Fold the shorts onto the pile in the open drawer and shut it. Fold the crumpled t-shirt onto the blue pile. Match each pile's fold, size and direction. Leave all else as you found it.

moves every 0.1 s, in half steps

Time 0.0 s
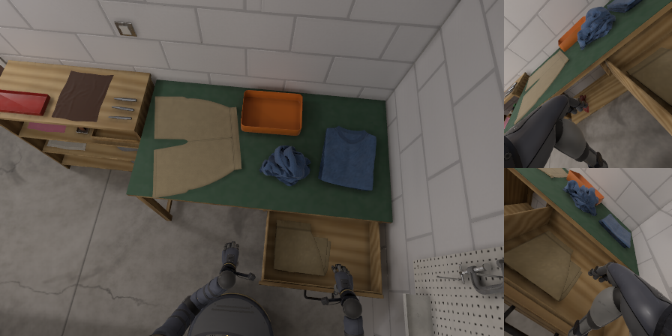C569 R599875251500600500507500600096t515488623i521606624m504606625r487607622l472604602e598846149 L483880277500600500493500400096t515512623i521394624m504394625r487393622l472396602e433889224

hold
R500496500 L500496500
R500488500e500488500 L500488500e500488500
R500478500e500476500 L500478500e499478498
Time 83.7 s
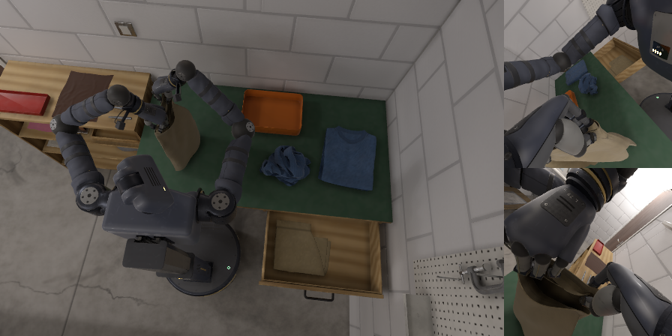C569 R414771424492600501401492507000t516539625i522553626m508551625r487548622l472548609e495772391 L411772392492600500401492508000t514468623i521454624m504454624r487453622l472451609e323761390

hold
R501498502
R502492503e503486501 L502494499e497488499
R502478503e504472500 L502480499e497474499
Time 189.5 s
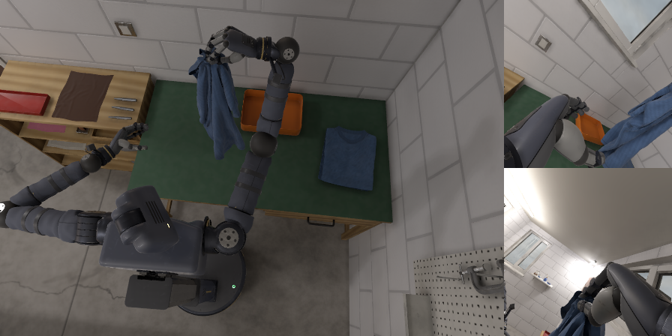C569 R473675398413550499450413499000t517529623i521544623m505546625r487547621l473549609e514736358 L396775386598518510510500401080t515501624i521406625m504406625r487405621l472405607e292762304

L514502515500504493500t500487500i500512500m500512500r500513500l500511502
L522502524500506488500t500487500i500512500m500512500r500513500l500512502
L529504532498510485500t500496500i500502500m500501500r500505500l500504500
L534504538499512482500t501481498i500509499m500505499r500503500l500503500
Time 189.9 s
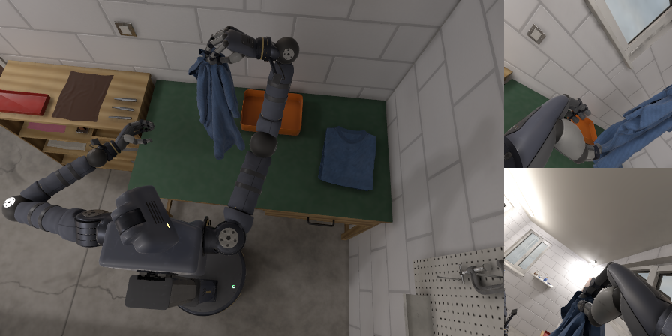C569 R473675398413550499450413499000t517529623i521544623m505546625r487547621l473549609e514736358 L401776392600507503503499400058t515489624i521416625m504416625r487418621l472416609e295769311

L539504542499514479500t500498500i500502500m500501500l500501500
L543506544498514478500t501482498i500512499m500508499
L543504544498512478500t500506500i500499500m500502500
L541504545498512478500t500505500
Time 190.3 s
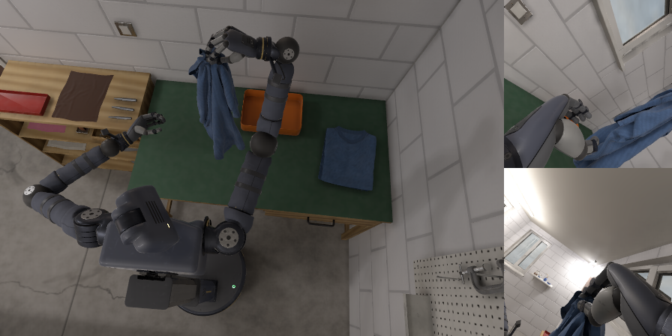C569 R473675398413550499450413499000t517529623i521544623m505546625r487547621l473549609e514736358 L411776401599490493492498400041t515479623i521424625m504421625r487420621l473418609e302779325

L540506544498514478500
L540504544498514478500t500504501
L540504544498512480500
L538504540499512482500
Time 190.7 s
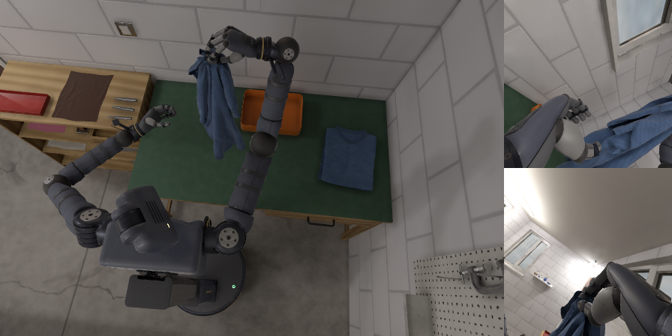C569 R473675398413550499450413499000t517529623i521544623m505546625r487547621l473549609e514736358 L419777411595474482481499402050t515485624i521420625m504421625r487420621l473418609e313786337

L534504533500510484500
L523502523499508487500
L515502514498504492500
L507500508500502496500
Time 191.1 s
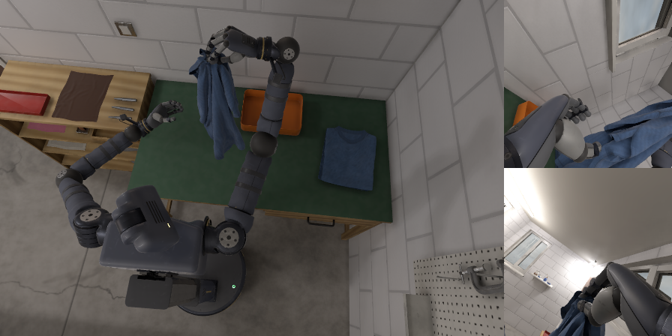C569 R473675398413550499450413499000t517529623i521544623m505546625r487547621l473549609e514736358 L424777416591466477476500403050t515485625i521420625m504421625r487420621l473418609e322789344

hold
hold
hold
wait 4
L507500503t500498500i500501501m500501501r500501500
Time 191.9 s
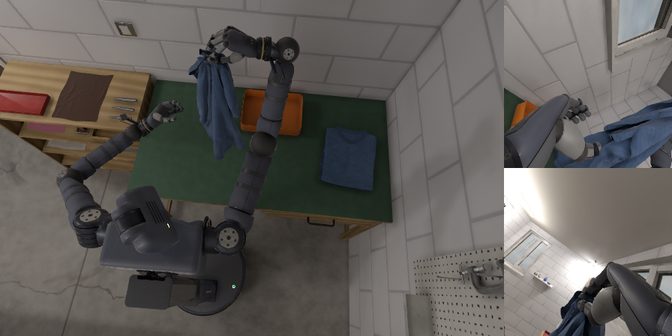C569 R473675398413550499450413499000t517529623i521544623m505546625r487547621l473549609e514736358 L424777416591466477476500403050t515485625i521420625m504421625r487420621l473418609e322790344

L514500508499502498500t500495500i500504501m500504501r500505500l500504500
L522500513498504497500i500505500m500505500
L529500517498506497500t500495499i500502499m500502499l500504500
L536498518498508497500t501484497i500508499m500504499l500502500
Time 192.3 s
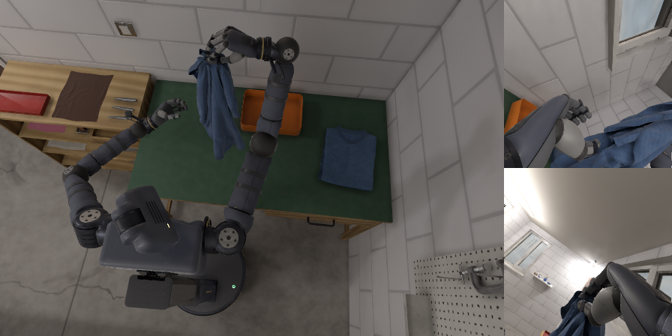C569 R473675398413550499450413499000t517529623i521544623m505546625r487547621l473549609e514736358 L428777418590464475473500404041t515481624i521425625m504425625r487424621l473422609e327790348

L542496519497508495500t499500500i500501500m500501500
L544498518497508495500
L543496516499510494500t499508501
L543494514499510494500
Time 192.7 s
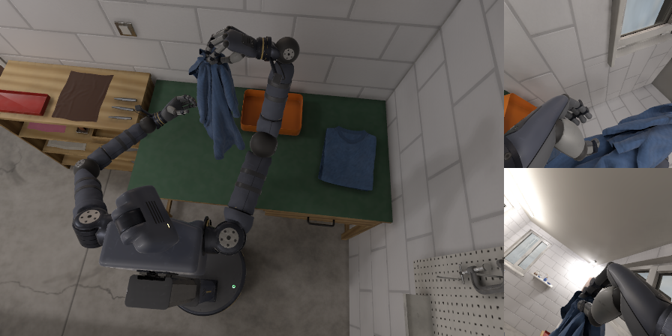C569 R473675398413550499450413499000t517529623i521544623m505546625r487547621l473549609e514736358 L439776423585459468465500406039t514480624i521426625m504426625r487424621l473423609e337790355

L545494513497510495500
L546494510497510495500
L546492507496510493500
L546490503496510493500
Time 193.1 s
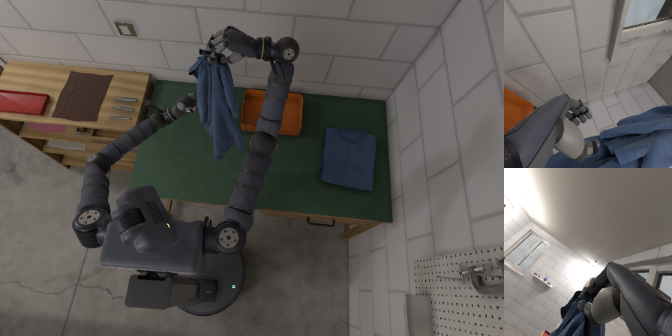C569 R473675398413550499450413499000t517529623i521544623m505546625r487547621l473549609e514736358 L448775425581455463459499409040t515481624i521426625m504426625r487424621l473423609e348789361

L545488501496510493500
L545490501499510494500
L545488497500508496500
L541484491
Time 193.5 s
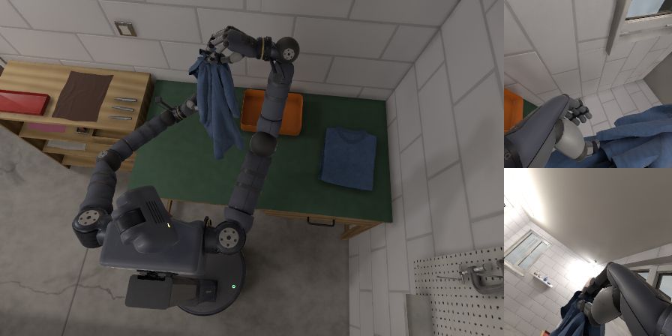C569 R473675398413550499450413499000t517529623i521544623m505546625r487547621l473549609e514736358 L459772424576450458452500413040t515481624i521426625m504426625r487424621l473423609e358788364

L538480486
L535476481
L533474478
L527478479
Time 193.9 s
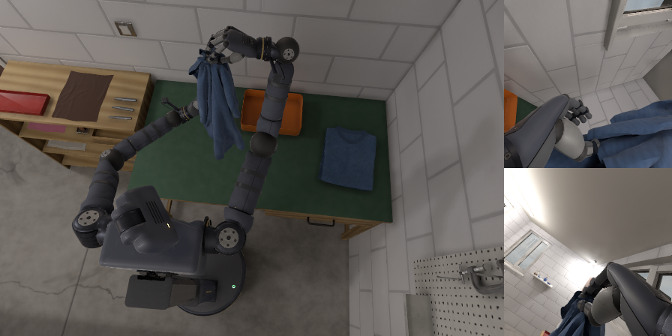C569 R473675398413550499450413499000t517529623i521544623m505546625r487547621l473549609e514736358 L467767420576450458452500412040t515481624i521426625m504426625r487424621l473423609e361787365

L521480480
L517486485
L510490489
hold
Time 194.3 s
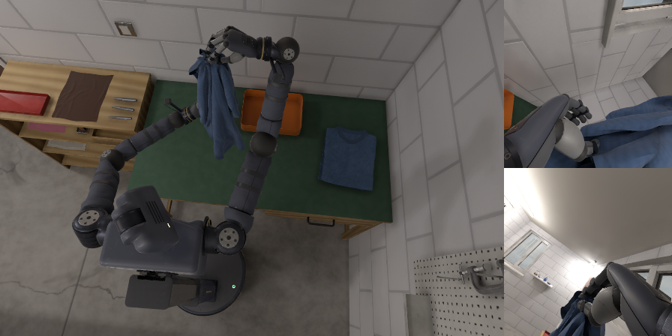C569 R473675398413550499450413499000t517529623i521544623m505546625r487547621l473549609e514736358 L470764417576450458452500412040t515481624i521426625m504426625r487424621l473423609e362788365

hold
L500500500
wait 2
Lt500495500i500505500m500505500r500505500l500504500
hold
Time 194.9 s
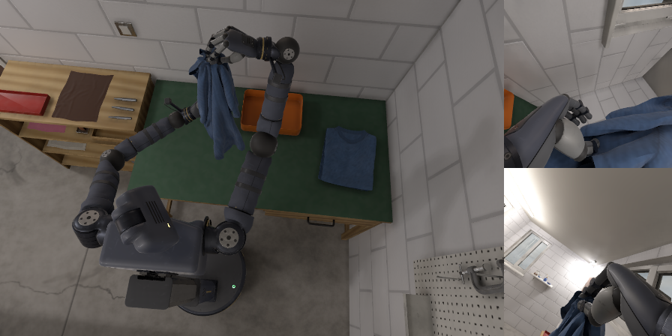C569 R473675398413550499450413499000t517529623i521544623m505546625r487547621l473549609e514736358 L470764418576450458452500412035t515479624i521428625m504428625r487427621l472425609e362788365

Lm500505500l500504500
Lt500496500i500505500m500505500r500504500l500504500
Lm500505500r500504500l500505500
Lt500497500i500504500m500505500r500504500l500505500
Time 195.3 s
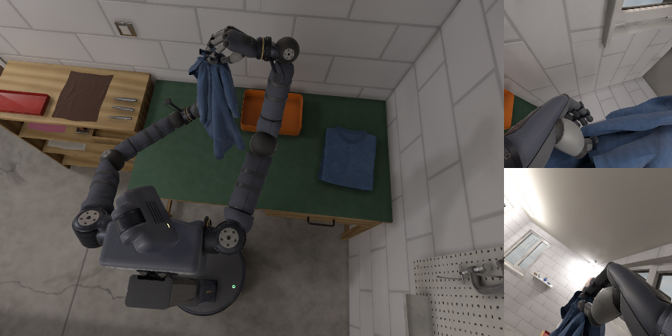C569 R473675398413550499450413499000t517529623i521544623m505546625r487547621l473549609e514736358 L470764418576450458452500412025t515474624i521434625m504435625r487432621l472430609e362788365

Lt500496500i500505500m500505500r500504500l500505500
Lm500505500r500504500l500506500
Lt500496500i500505500m500505500r500504500l500506500
Lt500496500i500505500m500505500r500504500l500506500
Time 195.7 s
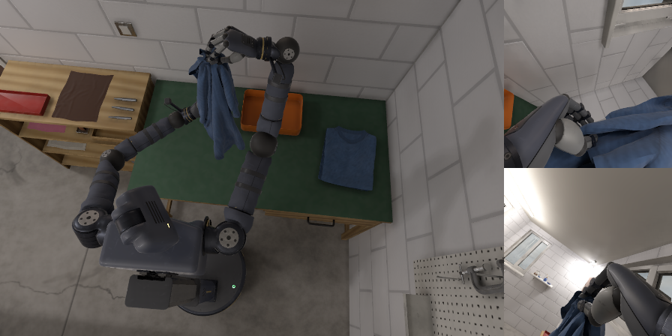C569 R473675398413550499450413499000t517529623i521544623m505546625r487547621l473549609e514736358 L470764417576450458452500412015t515470624i521439625m504440625r487437621l472437610e362788365

Lt500496500i500505500m500505500r500504500l500506500
Lt500496500i500505500m500505500r500504500l500506500
Lt500496500i500505500m500505500r500504500l500506500
Lt500496500i500505500m500505500r500505500l500506500
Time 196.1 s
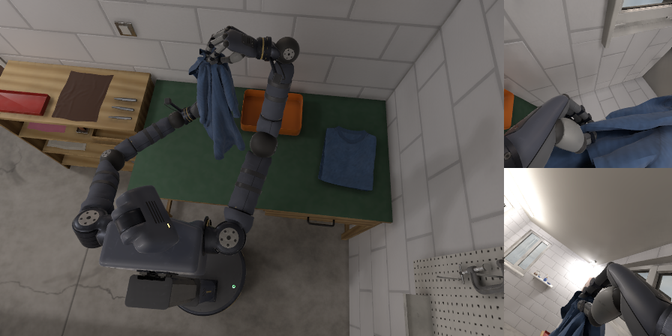C569 R473675398413550499450413499000t517529623i521544623m505546625r487547621l473549609e514736358 L470764417576450458452500412005t515465624i521445626m504446626r487442621l472444610e362788365

Lt500496500i500506500m500505500r500505500l500506500
Lt500496500i500506500m500506500r500505500l501506500
Lt500495500i500506499r500505500
Lt500494499r500505500
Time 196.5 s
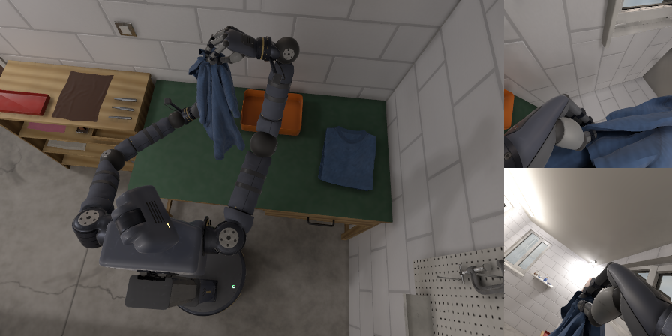C569 R473675398413550499450413499000t517529623i521544623m505546625r487547621l473549609e514736358 L470764417576450458452500412000t515464625i521449626m504450627r487448622l473451610e362788365

Lm500503498r500506500
Lt502476491i499513495m501509496
Lt505461480i498522490m502513493
Lt507454472i497526486m502515491
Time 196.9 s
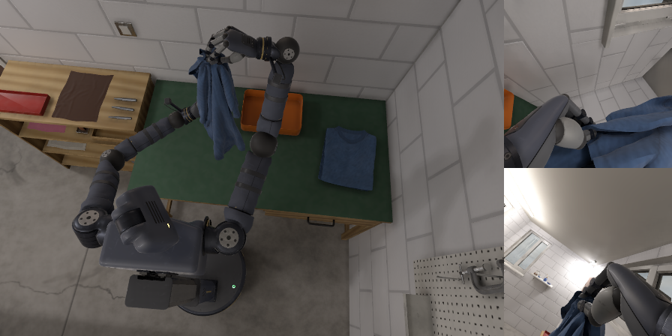C569 R473675398413550499450413499000t517529623i521544623m505546625r487547621l473549609e514736358 L470764417576450458452500412000t516462625i522450626m503452626r487453622l473451610e362788365

Li496526486
hold
hold
hold
Lt506456473i496528485
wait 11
R502502499 L490494499504500500500
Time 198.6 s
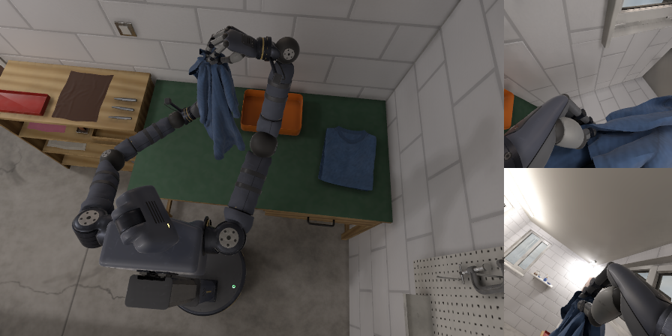C569 R473675398413550499450413499000t517529623i521544623m505546625r487547621l473549609e514736358 L470764417576450458452500412000t516461624i522449626m504453626r487453621l473451610e362788365

R503504498500502500500 L478488499510500501500
R505508497500504500500 L466480497515500502500
R507510496500504500500 L456474496520500502500
R510514497500506500500 L447468497526502501500
